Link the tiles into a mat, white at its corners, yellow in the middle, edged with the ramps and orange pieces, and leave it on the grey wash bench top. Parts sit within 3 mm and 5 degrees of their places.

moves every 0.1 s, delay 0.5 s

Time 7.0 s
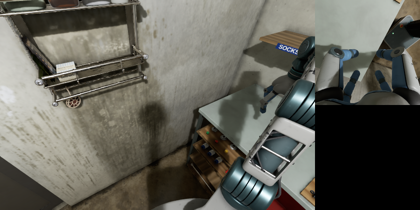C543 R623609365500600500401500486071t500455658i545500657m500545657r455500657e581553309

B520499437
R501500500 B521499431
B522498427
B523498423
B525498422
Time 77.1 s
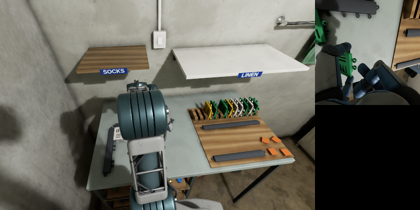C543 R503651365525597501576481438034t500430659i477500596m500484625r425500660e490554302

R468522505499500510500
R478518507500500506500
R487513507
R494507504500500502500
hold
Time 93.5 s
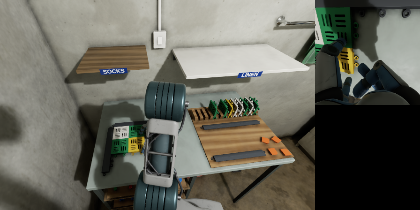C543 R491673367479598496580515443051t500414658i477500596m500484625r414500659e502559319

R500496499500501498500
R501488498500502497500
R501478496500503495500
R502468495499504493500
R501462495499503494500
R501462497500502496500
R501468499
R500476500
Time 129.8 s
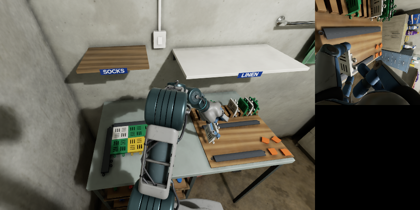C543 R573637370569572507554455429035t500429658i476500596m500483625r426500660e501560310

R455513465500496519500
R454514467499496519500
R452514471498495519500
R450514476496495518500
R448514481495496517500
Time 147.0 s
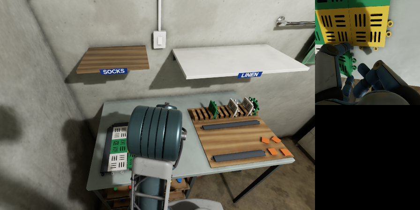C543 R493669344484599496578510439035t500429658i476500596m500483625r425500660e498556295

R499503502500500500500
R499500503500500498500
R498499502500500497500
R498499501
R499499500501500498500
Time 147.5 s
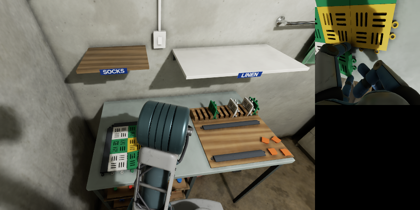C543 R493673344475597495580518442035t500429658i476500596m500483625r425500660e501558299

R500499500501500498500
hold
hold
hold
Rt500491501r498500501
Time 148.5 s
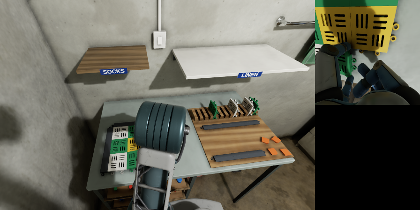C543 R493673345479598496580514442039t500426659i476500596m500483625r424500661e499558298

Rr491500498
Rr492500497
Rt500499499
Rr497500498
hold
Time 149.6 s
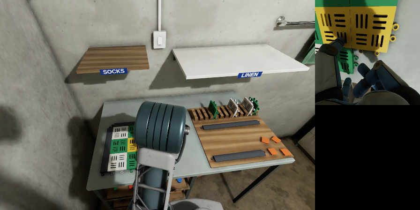C543 R493673345479598495580514442052t500413657i476500596m500483625r413500658e499558298

R533483507501502488500
R543487511501500487500
R550489513501500486500
R553489513502500485500e503505508
R554489514502500484500
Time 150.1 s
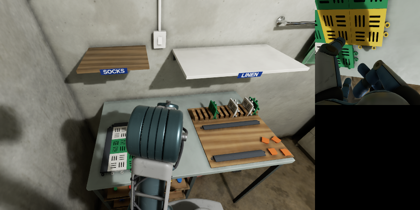C543 R497663344490599497579506439052t500413657i476500596m500483625r413500657e496554289

R555489514502500484500
R555489515502500484500
R555489514502499484500
R555489513502499484500
R554490514502500484500
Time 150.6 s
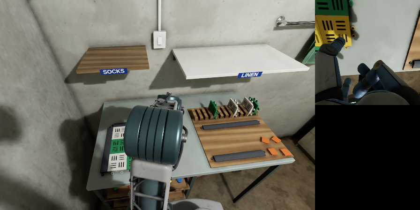C543 R521656350513599500578489438052t500413657i476500596m500483625r413500657e497554291

R555489515502500484500
R555489514502500484500
R555489514502500484500e512511520
R555490514502499484500
R555490514502499484500
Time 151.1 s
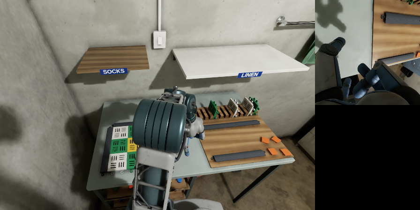C543 R553650358542591503572469437052t500413657i476500596m500483625r413500657e500556300

R556490514502499484500
R556491514502500484500
R555490514503500484500
R555490515503499484500
R555490515502499484500e523519521
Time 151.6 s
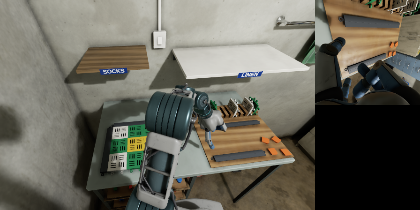C543 R579644364562578505562455436052t500413657i476500596m500483625r413500657e507560310

R556490514502499484500
R556490514503499484500
R555491516502499484500
R551492522502499485500
R545493529502499487500
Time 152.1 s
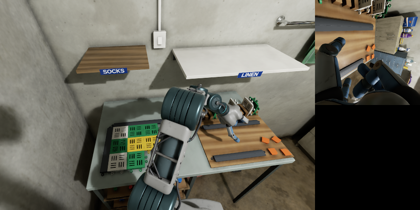C543 R608638371581558508548442435052t500413657i476500596m500483625r413500657e518567322

R535495538502499490500
R525498546501499492500
R513500553501499495500
R504502557501499497500
R499503558
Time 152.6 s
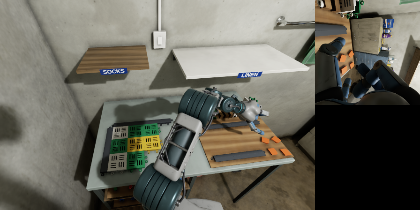C543 R635632380593535509532433433052t500413657i476500596m500483625r413500657e532579335

R497503556
R497503550
R497502541
R497501530
R498501520
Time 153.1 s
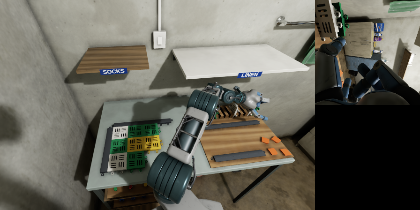C543 R644631405596526510526431432052t500413657i476500596m500483625r413500657e540594355

R498501511
R499500504
hold
hold
hold
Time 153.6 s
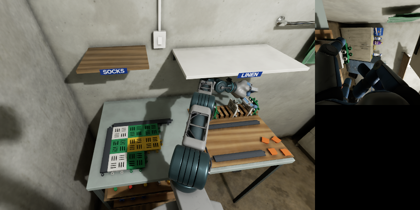C543 R643632426596526510525431432052t500413657i476500596m500483625r413500657e546606367

R503503500500500502500
R505506500499500505500
R508510501499500508500
R510514502499500510500
R511515501499500511500
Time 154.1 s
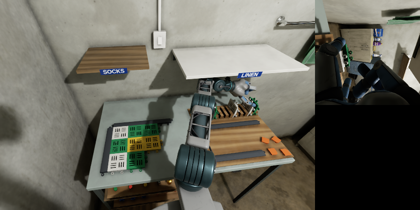C543 R643633428596526511526431432052t500413657i476500596m500483625r413500657e546607368

R511514500499500510500
R508510500499499508500
R505507501500499506500
R503503501500500503500
hold
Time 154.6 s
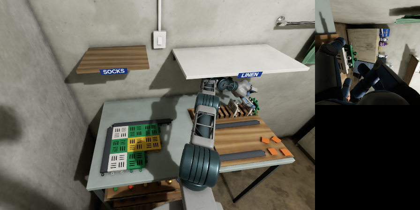C543 R647639428592539510535435433052t500413657i476500596m500483625r413500657e552607368

hold
hold
hold
hold
Rt500510501r510500502
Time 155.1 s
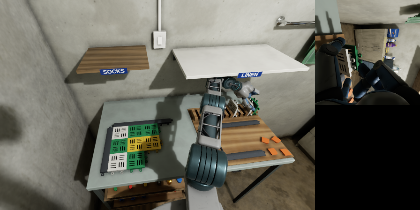C543 R649642429588547510541437434052t500413657i476500596m500483625r413500657e557608368

Rr515500504
Rt500510500r515500503
Rt500507499r514500502
Rr510500501
Rt500508499r513500501
R500500500t500510499r515500501
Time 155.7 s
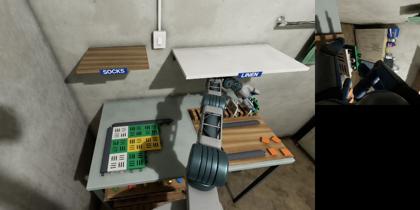C543 R649642429588547510541437433047t500418658i476500596m500483625r417500658e557607368

Rt500512500r515500501
Rt500513501
Rt500514502
Rt500515503
hold
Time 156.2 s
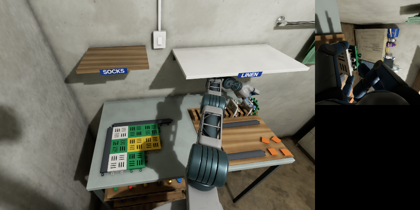C543 R649642429588547510541437433039t500425657i476500596m500483625r428500661e557608368

hold
R496496500500500498500
R493492499501500494500
R487487498502500490500e477499500
R484484497502500488500e474500498
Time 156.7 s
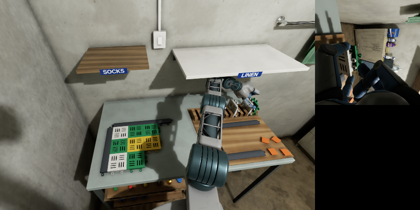C543 R649642429588546510540437433036t500429658i476500596m500483625r426500660e557608368

R485484495502500488500
R490485492502500490500
R496489484503499492500
R502491474505497494500
R506490461507495495500e488467464
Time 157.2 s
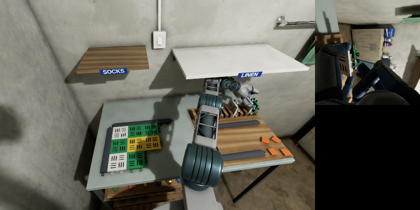C543 R646638428592538511535435432035t500430658i476500596m500483625r425500660e549607367

R509489451508494495500e493462458
R510491443507496497500e494466454
R508494440505500500500e495471458
R503499440502505505500e495474467
R498504443498509510500e493477474
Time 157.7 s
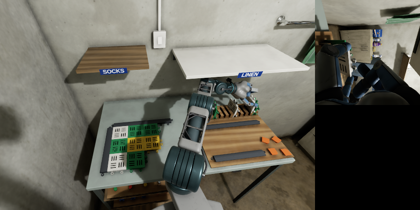C543 R643631420596522516527435429035t500430658i476500596m500483625r425500660e540598357

R488506450496509513500
R477507457495507515500
R465508467495503516500
R455508476496499518500
R448508484496495518500
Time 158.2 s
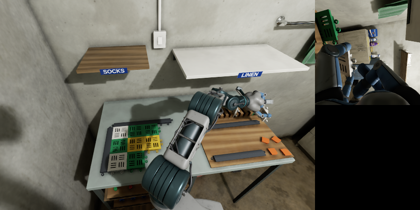C543 R646628392596521519528441424034t500430658i476500596m500483625r425500660e537583338

R444508489496494519500
R443509491497494520500
R444510491497494520500
R447510490497495520500
R450511490497496521500
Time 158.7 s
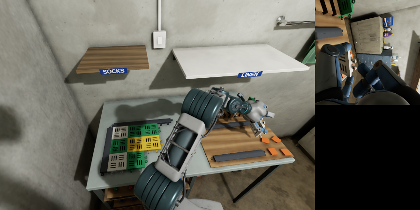C543 R629632373587547512540445427034t500430658i476500596m500483625r425500660e525568323

R454512490497497522500
R457512489497498522500
R461511488498500522500
R464512487498501522500
R468513487497502522500
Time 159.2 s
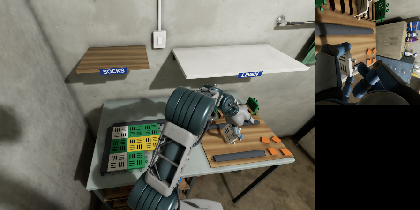C543 R600638369566573518564459434034t500430658i476500596m500483625r425500660e514558309

R471514488497503522500e508502497
R470515490497503522500
R466517492498501522500
R460520498498499521500
R455523503499498521500
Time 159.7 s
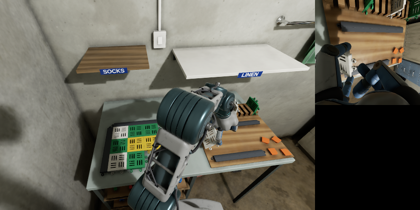C543 R578645362534592517575483436034t500430658i476500596m500483625r425500660e512555303

R452524509499496519500
R453524515499495517500
R459522526498495514500
R466519535496496511500
R477516545494498506500
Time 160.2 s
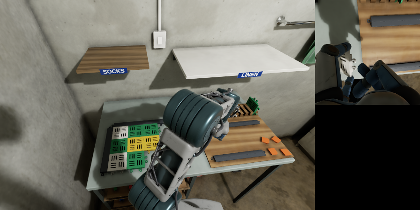C543 R559654358499599513575509435034t500430658i476500596m500483625r425500660e517556304

R485513552493499503500e511526547
R491510550493499501500
R494508542494499500500
R497506531495500499500
R498503520
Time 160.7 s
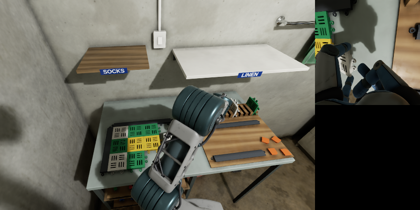C543 R537665370475596507575524439034t500430658i476500596m500483625r425500660e523563319

R499501510499500500500
hold
hold
hold
R500501501501499502500
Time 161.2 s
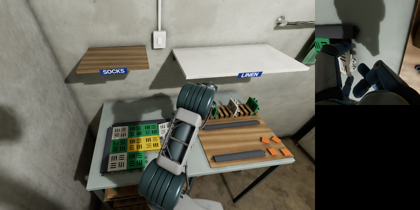C543 R533670391474597495576517437034t500430658i476500596m500483625r425500660e527573337

R500503502501498503500
R501506503500497505500
R501507503500497506500
R501507502500497506500
R500506501500497506500
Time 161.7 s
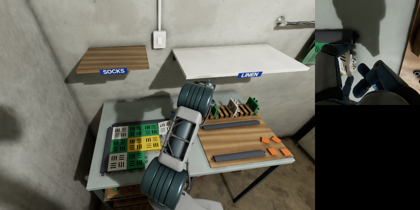C543 R533670393474596495576517437034t500430658i476500596m500483625r425500660e528574338

R500506501
R501506502
R499504502
R498501502501500499500
R498499502501500498500
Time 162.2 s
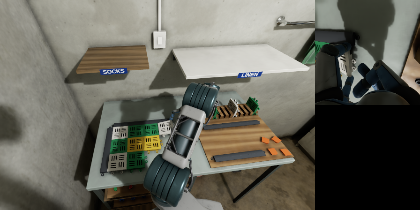C543 R533673394466594494577524441034t500430658i476500596m500483625r425500660e534577342

R498498501500500498500
R499498501500500497500
hold
hold
R500500500500500499500
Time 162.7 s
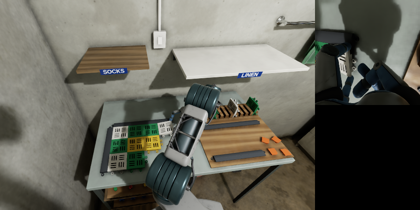C543 R532675395465593494578525442034t500430658i476500596m500483625r425500660e533578342

hold
hold
hold
Rt500491501r498500501
Rt500492501r499500501
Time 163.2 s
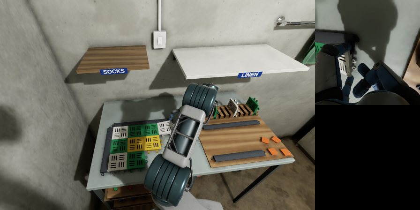C543 R532674395468595494578523442034t500430658i476500596m500483625r425500660e532578342

Rt500492501
Rt500490500r499500501
Rt500491499r494500500
Rr490500498
Rr491500497
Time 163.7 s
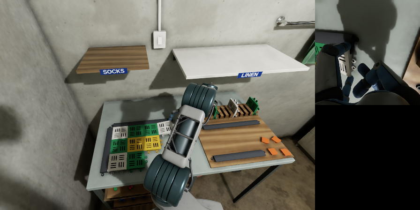C543 R532674395469595494578522442040t500424659i476500596m500483625r423500661e531577342

Rt500499499
hold
Rr499500499
hold
hold
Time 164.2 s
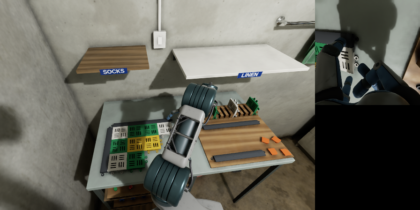C543 R532674395469595494578522442051t500414659i476500596m500483625r415500660e531577342

R501493495501503498500
R503486490504505496500
R506481480509504496500
R511480471513501498500e487476454
R518478462517497499500
R524477458519495498500
R531480463517494493500
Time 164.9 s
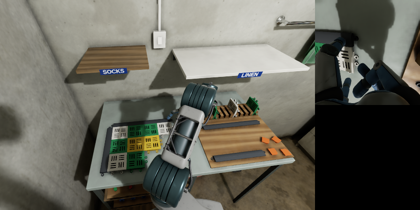C543 R533672393471596497577522440051t500413658i476500596m500483625r413500658e529574338

R538485472513495487500
R545491485506495479500
R552495494501496473500
R555498500499497469500
R557499502498498467500
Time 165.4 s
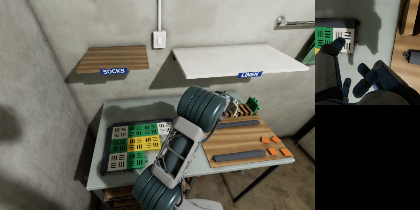C543 R543661376476594525581533452051t500413658i476500596m500483625r413500658e524561313

R557498503497499467500e493510507
R556496504497502468500
R556492504498505470500
R555489504499509472500
R555485504499513474500
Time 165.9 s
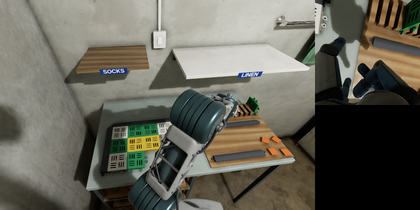C543 R574658372523593529591490460051t500413658i476500596m500483625r413500658e519559307

R553481505500516476500
R553478505502519477500
R553477505503520479500
R552476504503521479500
R552475505503521480500
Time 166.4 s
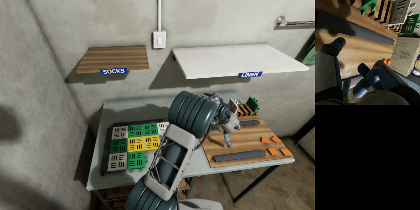C543 R601653373564574520573451452051t500413658i476500596m500483625r413500658e519566316

R551477508503521480500
R550478512503519481500e533546548
R543483520503513483500
R534487528503507486500
R523492540502500490500
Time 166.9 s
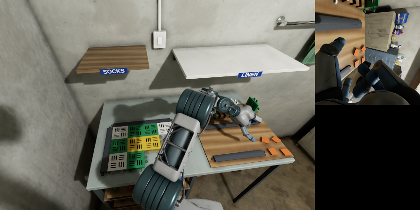C543 R629640374589546495531433432051t500413658i476500596m500483625r413500658e529579336

R515497550501495494500
R507501556500490497500
R502504557499487499500
R500504558499485500500
R499504557499485500500
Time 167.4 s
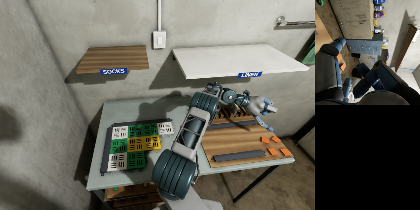C543 R649631385595523479500432426051t500413658i476500596m500483625r413500658e544598357

R500504550499487500500
R500504541500489500500
R500502530500492500500
R500501520500495500500
R500501511500497500500
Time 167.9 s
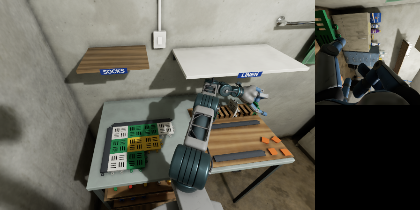C543 R651632414598521499514431429051t500413658i476500596m500483625r413500658e549606366

hold
hold
hold
R501500500
R501502500
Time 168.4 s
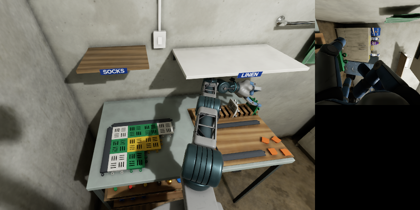C543 R651633428597521510522431431051t500413658i476500596m500483625r413500658e553611368

R503507501
R505512501
R507516501
R507516501
R505513501
